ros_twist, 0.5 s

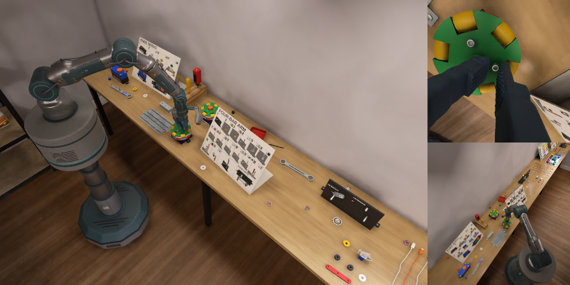R 61 -628 911, -1 -4 -100, -35 -93 4, 15. Base. Camera -1184 -636 2235, 64 -8 -77, -15 -99 -1

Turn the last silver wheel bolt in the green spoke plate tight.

twist: {linear: {x: 0.033, y: 0.003, z: -0.008}, angular: {x: 0.16, y: -0.07, z: 0.00}}
gripper: {position: 0.007}
cmd_vel: {linear: {x: 0.000, y: 0.000}, angular: {z: 0.000}}
